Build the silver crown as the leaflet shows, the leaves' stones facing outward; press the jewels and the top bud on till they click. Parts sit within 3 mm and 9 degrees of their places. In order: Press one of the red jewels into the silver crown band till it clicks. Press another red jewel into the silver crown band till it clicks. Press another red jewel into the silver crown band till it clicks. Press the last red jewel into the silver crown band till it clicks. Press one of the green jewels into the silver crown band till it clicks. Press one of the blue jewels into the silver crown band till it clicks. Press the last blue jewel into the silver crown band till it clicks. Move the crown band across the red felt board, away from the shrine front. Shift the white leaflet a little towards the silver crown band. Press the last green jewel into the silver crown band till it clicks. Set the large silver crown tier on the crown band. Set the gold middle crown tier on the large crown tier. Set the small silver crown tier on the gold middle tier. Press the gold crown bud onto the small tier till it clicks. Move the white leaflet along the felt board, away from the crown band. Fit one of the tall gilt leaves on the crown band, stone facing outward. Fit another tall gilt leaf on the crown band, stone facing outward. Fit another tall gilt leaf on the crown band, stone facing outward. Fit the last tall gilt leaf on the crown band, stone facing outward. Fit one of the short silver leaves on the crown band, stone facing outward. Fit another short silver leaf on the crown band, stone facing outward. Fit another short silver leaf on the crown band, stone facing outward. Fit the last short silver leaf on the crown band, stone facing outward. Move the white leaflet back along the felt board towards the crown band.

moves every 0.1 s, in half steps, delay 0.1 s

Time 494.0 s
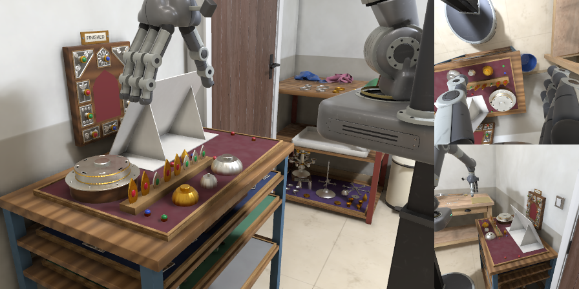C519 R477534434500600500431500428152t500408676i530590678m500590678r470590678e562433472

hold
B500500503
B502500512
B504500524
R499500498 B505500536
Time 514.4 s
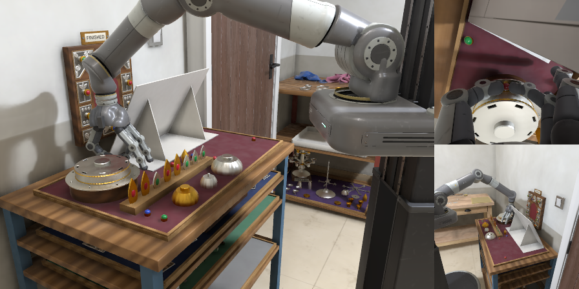C519 R423607516505600500599495487008t500483657i530595676m500514659r470595676e491489470

R502496499i500502499r500502499
R502496499t500504499i500503499m500492497r500503499
R502496499i500505498r500505498
hold
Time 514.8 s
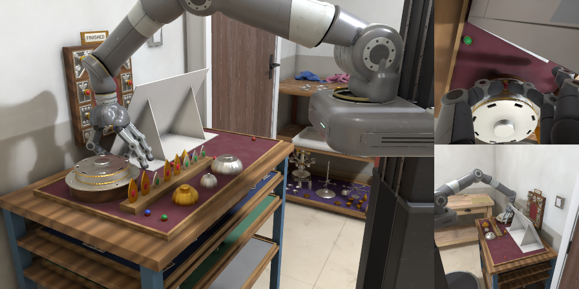C519 R423606516506600499599494487007t500482658i530597675m500513660r470597675e491488470

Rt500506496i500501500m500491495r500501500
hold
Rt500507496i500497502m500490495r500497502
R500498500t500504498i500499501m500495497r500499501
R500496500t500500501i500501499m500499500r500501499
Rt500498500m500502500
Rt500497500m500503500
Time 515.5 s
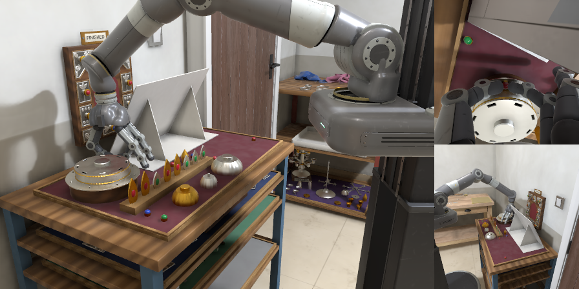C519 R423606516506600499599494487008t500481658i530599674m500513661r470599674e491488470

Rt500495499m500504499
Rt500492500i500507496m500509500r500507496
Rt500495500i500516491m500508500r500516491
Ri500519488m500506500r500519488
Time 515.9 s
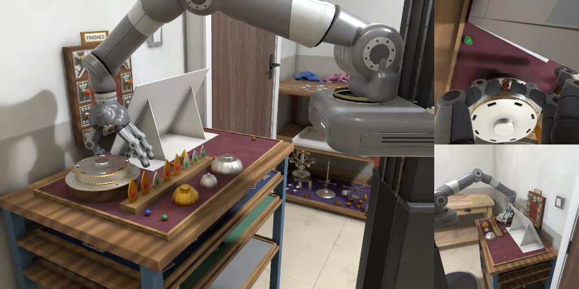C519 R423606516506600499599494487020t500476658i530603672m500519660r470603672e491488470

Ri500515490r500515490
Ri500509492r500509492
Ri500506495r500506495
hold
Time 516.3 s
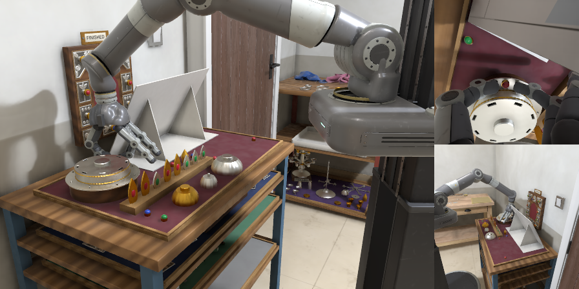C519 R423606516506600499599494487026t500474658i530620661m500523660r470620661e491488470

Ri500502498r500502498
hold
R502496499
R502474499i500501499r500501499
